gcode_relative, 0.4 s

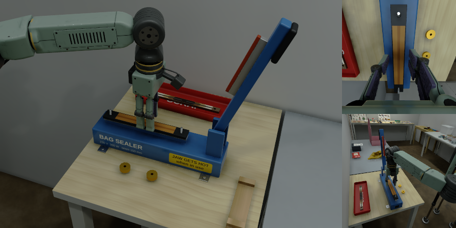R 642 -319 108, 1 0 -100, -95 31 -1, 44. Base. Camera -114 -377 736, 77 0 -63, 3 -100 3

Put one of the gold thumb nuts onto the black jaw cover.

G91 G1 X-60.5 Y-7.5 Z6.4 A-0.2 B0.3 C9.1 S44.3
